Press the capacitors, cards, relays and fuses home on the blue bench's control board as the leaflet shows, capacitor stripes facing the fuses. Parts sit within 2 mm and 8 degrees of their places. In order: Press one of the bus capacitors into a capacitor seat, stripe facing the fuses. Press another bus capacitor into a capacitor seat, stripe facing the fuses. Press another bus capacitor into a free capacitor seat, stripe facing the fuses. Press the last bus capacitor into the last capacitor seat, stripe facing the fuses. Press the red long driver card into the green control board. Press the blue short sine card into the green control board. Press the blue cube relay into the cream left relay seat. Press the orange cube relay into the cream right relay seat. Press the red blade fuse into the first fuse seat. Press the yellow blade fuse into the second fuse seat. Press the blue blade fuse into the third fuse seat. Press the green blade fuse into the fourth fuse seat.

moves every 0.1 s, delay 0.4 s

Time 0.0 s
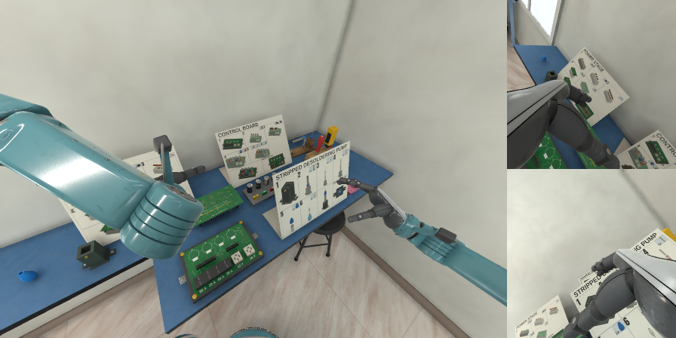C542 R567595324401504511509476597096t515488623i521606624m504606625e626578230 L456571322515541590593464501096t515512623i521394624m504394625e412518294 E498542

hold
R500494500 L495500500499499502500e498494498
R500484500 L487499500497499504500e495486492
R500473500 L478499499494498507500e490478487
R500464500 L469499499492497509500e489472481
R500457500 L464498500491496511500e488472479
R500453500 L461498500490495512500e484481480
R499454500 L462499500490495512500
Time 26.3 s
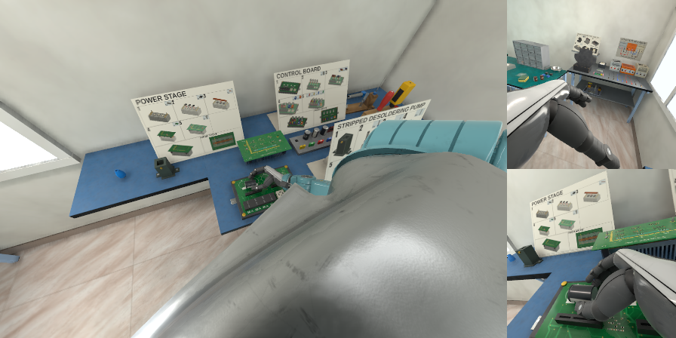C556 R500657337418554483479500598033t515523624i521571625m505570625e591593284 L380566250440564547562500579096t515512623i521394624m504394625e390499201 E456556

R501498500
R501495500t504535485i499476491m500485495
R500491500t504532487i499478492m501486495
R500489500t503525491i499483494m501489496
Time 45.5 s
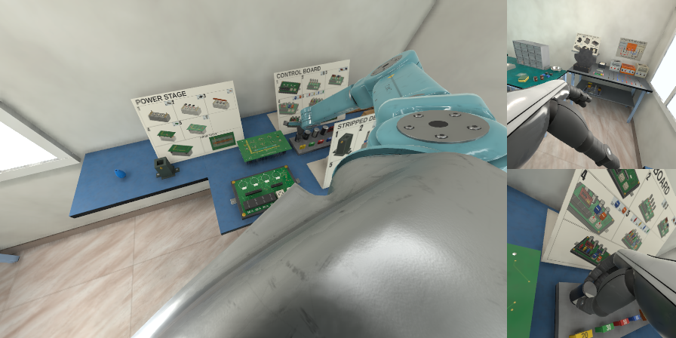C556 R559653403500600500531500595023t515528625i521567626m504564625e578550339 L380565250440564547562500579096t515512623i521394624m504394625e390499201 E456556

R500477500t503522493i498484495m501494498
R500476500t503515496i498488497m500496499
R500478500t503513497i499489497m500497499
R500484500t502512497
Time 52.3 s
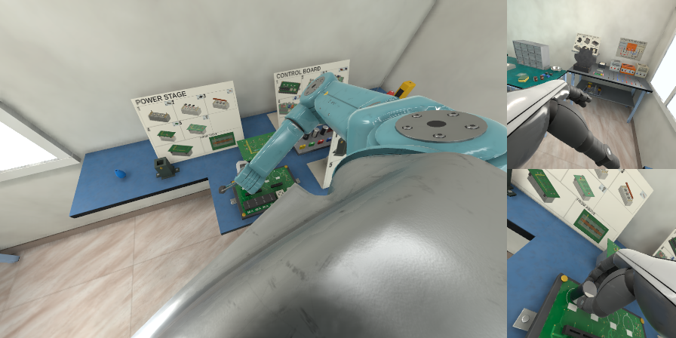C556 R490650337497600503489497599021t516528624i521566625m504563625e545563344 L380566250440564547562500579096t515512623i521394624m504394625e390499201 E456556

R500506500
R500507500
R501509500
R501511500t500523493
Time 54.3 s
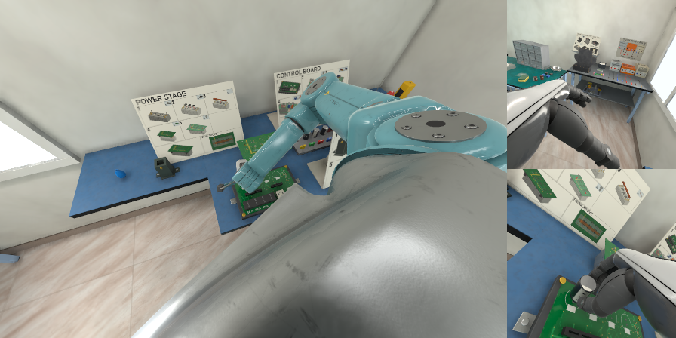C556 R489648337497600502491497600020t516528624i521566626m504560624e545563344 L380565250440564547562500579096t515512623i521394624m504394625e390499201 E456556

R501499500500501500500
R504491503500505500500
R509482508500510501500
R518477516500515502500
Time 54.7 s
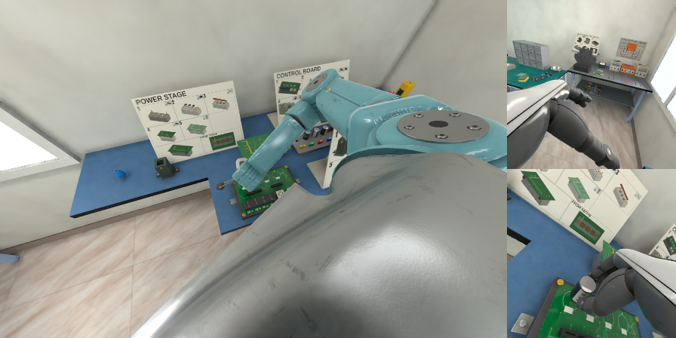C556 R490647337497600502491497600021t516527625i521566625m504562624e545562345 L380566250440564547562500579096t515512623i521394624m504394625e390499201 E456556

R528476522500518502500
R533476527500520502500e533480501
R535477530500520502500e534480498
R536480532500520503500t502510498i500491498m500499500e535481495
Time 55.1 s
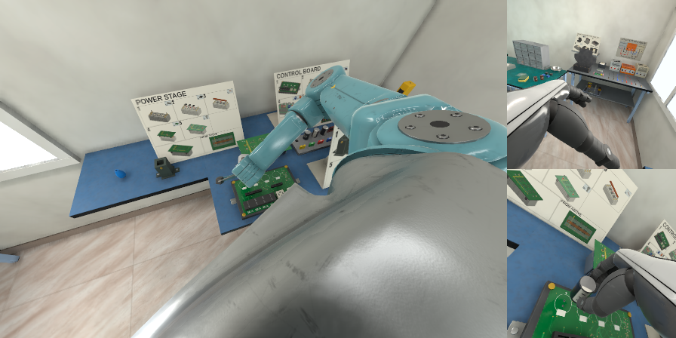C556 R492642339496600503501497600021t515528625i520566625m504562624e548560345 L380566250440564547562500579096t515512623i521394624m504394625e390499201 E456556

R536484534501519503500t502509498i500492498
R536487535501519502500
R536489535501519502500t501508498
R536491535502519502500m500501500
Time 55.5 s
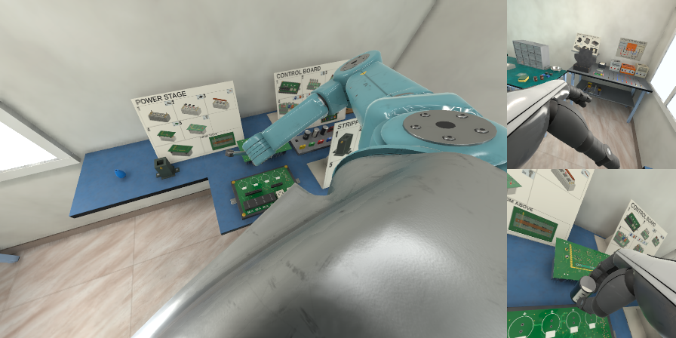C556 R507631351494600504530498595021t515528625i520566625m504562624e562552345 L380565250440564548562500579096t515512623i521394624m504394625e390499201 E456556

R536493536502519502500t501507498
R537497537502519502500
R537500537502519502500
R537505535502520502500t502510498i500491498m500499500
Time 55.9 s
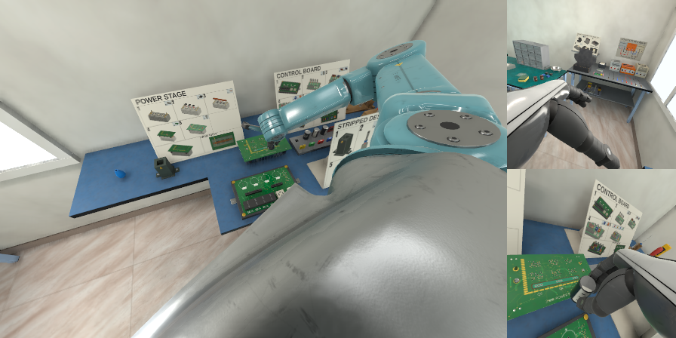C556 R522626366491599507556499583021t515528625i521566626m504561624e576546341 L381565250440564548562500579096t515512623i521394624m504394625e390499200 E456556

R536510534503520502500t502513497i500489497e499497501
R534516533503519502500t502515496i500488496m500498499e493500504
R532521531503519501500t502516496i499486496e489507505
R530528526503519501500t502517495i499486495m500498499e482514508
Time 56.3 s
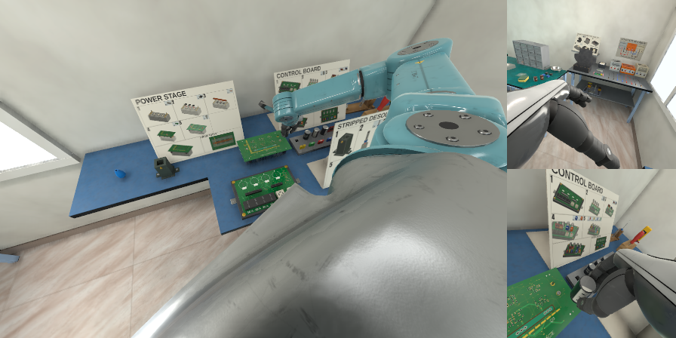C556 R538625383491599512578499563021t515527624i521566626m504562624e582544338 L381565250440564548562500579096t515512623i521394624m504394625e390499200 E456556

R524532521502518501500t503518495i499485495m500498500
R514533512501512500500
R505531504501505499500t504516495
R500527500t504515496i499486496
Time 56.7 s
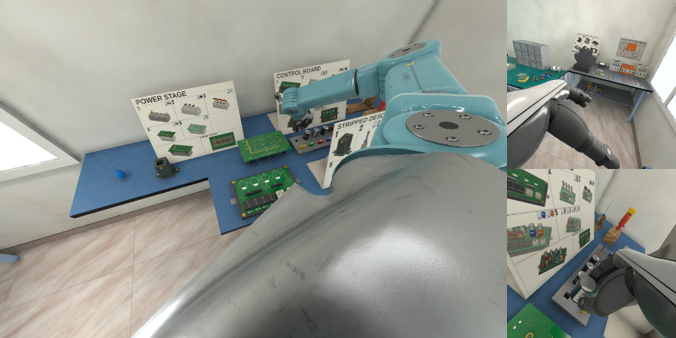C556 R553633396493598518593500538019t515529624i521566626m504560623e580545339 L380566250440564547562500579096t515512623i521394624m504394625e390499201 E456556

R499522499t503514496i499487496m500501500
R500513499500500500500t503513496i499488496
Rt503510498i499489497m500502501
Rt502506499i499492498m500503501
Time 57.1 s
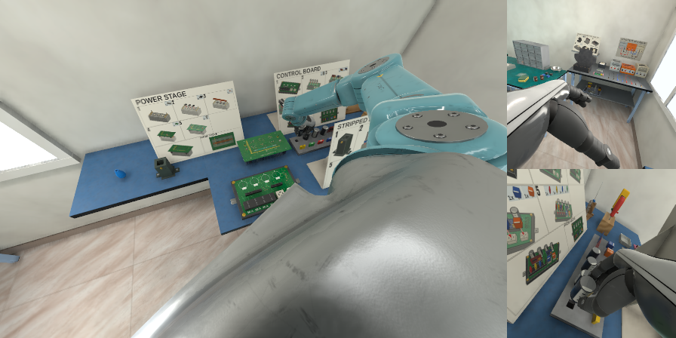C556 R558647401496598521597499523018t515529624i521566626m505558623e571552342 L380566250440564547562500579096t515512623i521394624m504394625e390499201 E456556

Rt502505499
R500500500
R499503500i500493498
R499506499t501508498
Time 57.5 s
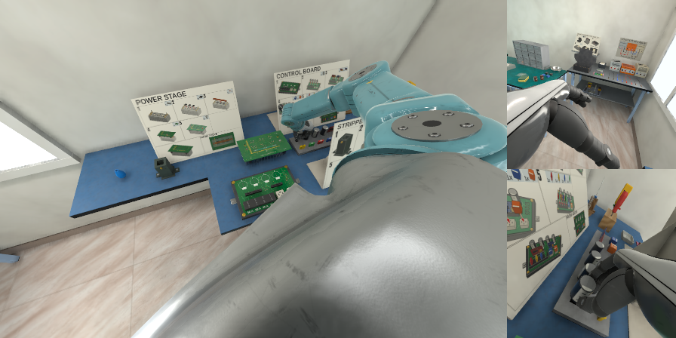C556 R558652401495598521597500523020t516528624i521566626m504560624e568556342 L380566250440564547562500579096t515512623i521394624m504394625e390499201 E456556

R500506499
R500505500i500493498
R499504500t501509498i500492498
R499503500
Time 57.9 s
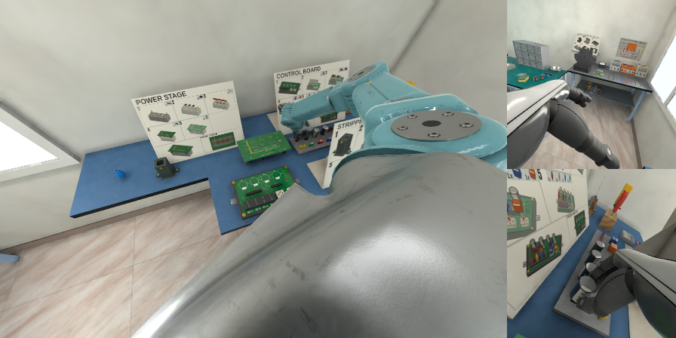C556 R558652401495598521597499523021t516527625i521566625m504562624e567556342 L380566250440564547562500579096t515512623i521394624m504394625e390499201 E456556

R500502500m500499500
hold
hold
hold
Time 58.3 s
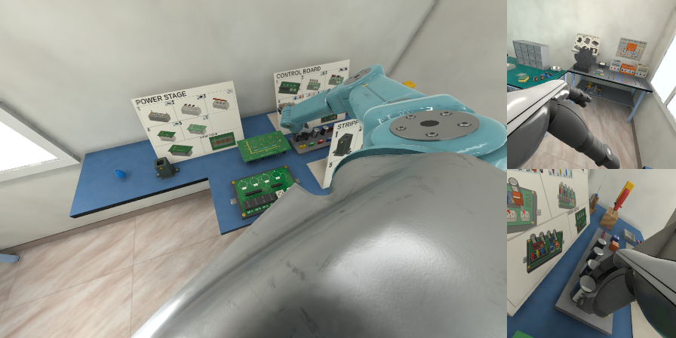C556 R558654401495598521597500523021t516528625i521566625m504562624e566558342 L380566250440564547562500579096t515512623i521394624m504394625e390499201 E456556

R500501500
R500503500
hold
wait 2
Rt501504499i500496499
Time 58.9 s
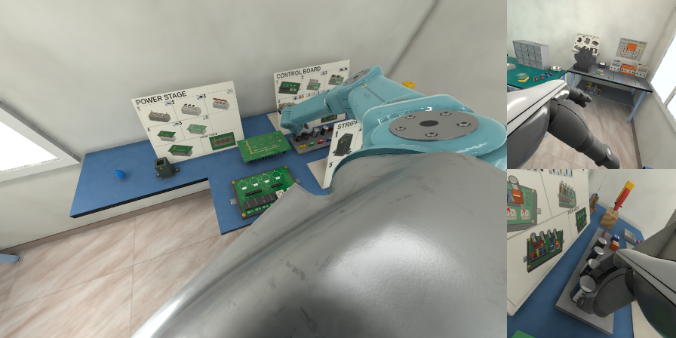C556 R558655401496598521597499523021t516528624i521566625m504561624e566559342 L380566250440564547562500579096t515512623i521394624m504394625e390499201 E456556

Rt500499500i500499500
Ri500501500m500501500
Rt500499500i500502500m500502500
Rt500498500i500503500m500503500
Rt500497500i500503500m500504500
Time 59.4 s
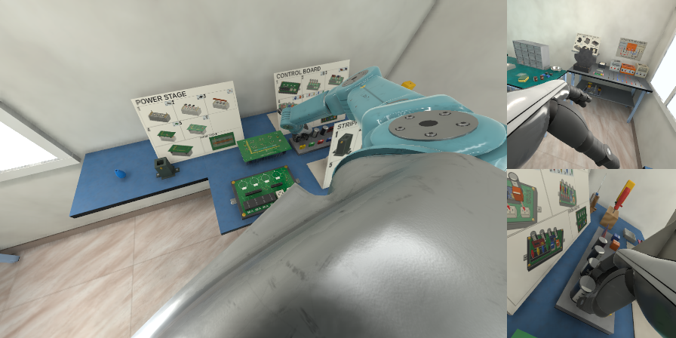C556 R558656401496598521597499523021t516528625i522566625m504561624e565559342 L380566250440564547562500579096t515512623i521394624m504394625e390499201 E456556

hold
Rm500502500
Rm500501500
Rm500501500
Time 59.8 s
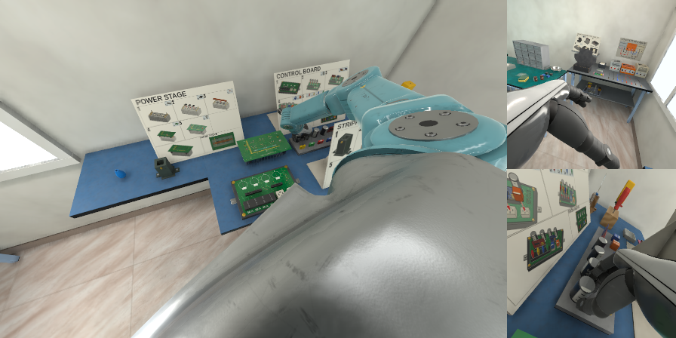C556 R558656401496598521597499523025t515526625i522568626m504563624e565559342 L380566250440564547562500579096t515512623i521394624m504394625e390499201 E456556

R500495500m500501500
R500486500
R499477498t500501500i500499500m500502501
R496470496
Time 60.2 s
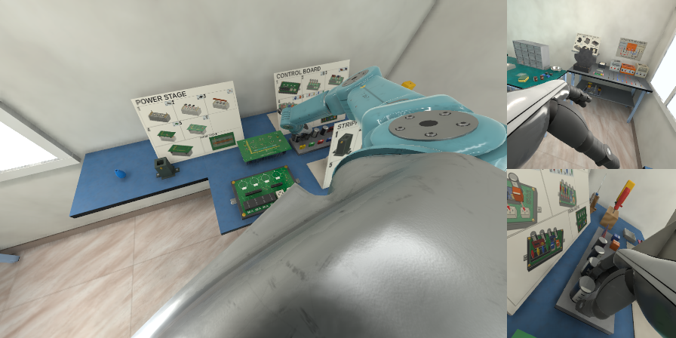C556 R558656401496598521597499523030t515523625i522570626m504566624e565559342 L380566250440564547562500579096t515512623i521394624m504394625e390499201 E456556

R493464494m500502501
R490458490
R487454488e516478497
R486452487m500501500
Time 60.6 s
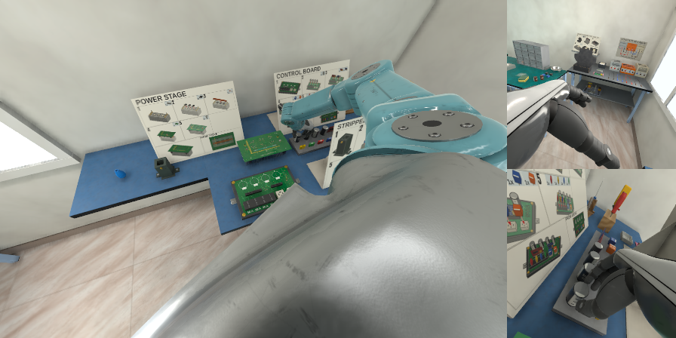C556 R558648400496598521597499523030t515523625i522570626m504567625e569555342 L380566250440564547562500579096t515512623i521394624m504394625e390499201 E456556

R486455487
R488459488
R490466491
R492473493
